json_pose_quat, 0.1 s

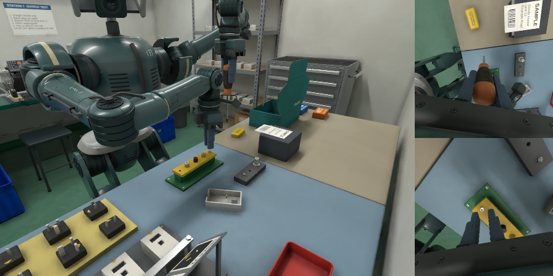R 350 89 79, -1 -1 -100, 87 -49 -1, 17. L 326 219 265, 0 -1 -100, 94 -34 0, 29. Base. Camera 775 -405 413, -59 68 -43, 76 65 -1
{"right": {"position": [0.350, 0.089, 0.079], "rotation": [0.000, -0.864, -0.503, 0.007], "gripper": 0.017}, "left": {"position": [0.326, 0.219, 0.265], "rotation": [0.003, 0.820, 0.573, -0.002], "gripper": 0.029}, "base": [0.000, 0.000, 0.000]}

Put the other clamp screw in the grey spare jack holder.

{"right": {"position": [0.349, 0.089, 0.074], "rotation": [0.001, -0.864, -0.504, 0.008]}, "left": {"position": [0.326, 0.219, 0.266], "gripper": 0.000}}
